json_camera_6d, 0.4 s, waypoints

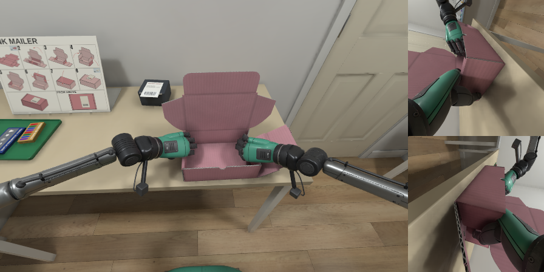R 148 39 612, -8 -23 97, -100 6 -7, 0, tips 10 41 124, 21 57 126, 3 54 125, -12 53 121, -28 51 109. L -75 53 605, 3 10 100, -99 13 2, 4, tips 16 -45 124, 21 -64 124, 4 -66 124, -13 -67 122, -28 -69 110. Base. Head -2 41. Camera 1289, 1 -67 -74
{"right": {"position": [0.148, 0.039, 0.612], "rotation": [0.044, 0.971, 0.233, -0.996, 0.062, -0.069], "gripper": 0.000, "thumb": [0.010, 0.041, 0.124], "index": [0.021, 0.057, 0.126], "middle": [0.003, 0.054, 0.125], "ring": [-0.012, 0.053, 0.121], "little": [-0.028, 0.051, 0.109]}, "left": {"position": [-0.075, 0.053, 0.605], "rotation": [0.123, 0.987, -0.098, -0.992, 0.126, 0.015], "gripper": 0.004, "thumb": [0.016, -0.045, 0.124], "index": [0.021, -0.064, 0.124], "middle": [0.004, -0.066, 0.124], "ring": [-0.013, -0.067, 0.122], "little": [-0.028, -0.069, 0.110]}, "base": [0.000, 0.000, 0.000], "head": [-0.032, 0.709]}

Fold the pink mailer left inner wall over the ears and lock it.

{"right": {"position": [0.148, 0.046, 0.621], "rotation": [0.047, 0.969, 0.242, -0.995, 0.065, -0.069], "gripper": 0.000, "thumb": [0.016, 0.057, 0.119], "index": [0.020, 0.046, 0.122], "middle": [0.004, 0.049, 0.123], "ring": [-0.012, 0.053, 0.120], "little": [-0.028, 0.051, 0.109]}, "left": {"position": [-0.070, 0.058, 0.608], "rotation": [0.107, 0.994, 0.005, -0.994, 0.107, -0.015], "gripper": 0.000, "thumb": [0.021, -0.076, 0.108], "index": [0.020, -0.057, 0.122], "middle": [0.005, -0.060, 0.123], "ring": [-0.013, -0.061, 0.120], "little": [-0.028, -0.068, 0.110]}, "base": [0.000, 0.000, 0.000], "head": [-0.034, 0.709]}
